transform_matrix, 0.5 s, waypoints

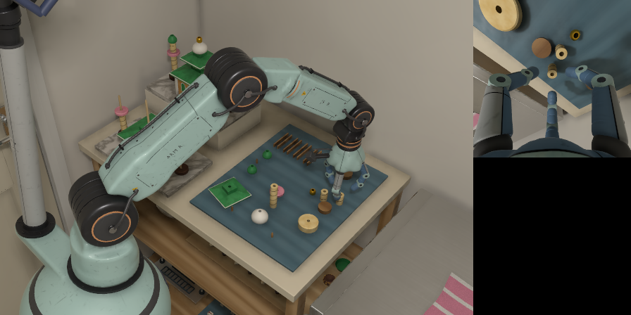R 550 -195 69, 0 0 -100, 94 34 0, 49, tips 0 -33 147, 28 16 147, -28 17 147. Base. Camera -419 -787 1180, 52 53 -67, 71 -70 0
matrix: -0.344 0.939 0.005 0.550 0.939 0.344 -0.002 -0.195 -0.004 0.003 -1.000 0.069; gripper: 0.049; thumb: 0.000 -0.033 0.147; index: 0.028 0.016 0.147; middle: -0.028 0.017 0.147
base: 0.000 0.000 0.000

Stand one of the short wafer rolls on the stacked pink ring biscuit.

matrix: -0.347 0.938 0.003 0.550 0.938 0.347 -0.002 -0.195 -0.003 0.002 -1.000 0.036; gripper: 0.030; thumb: 0.000 -0.021 0.147; index: 0.019 0.012 0.147; middle: -0.020 0.012 0.147
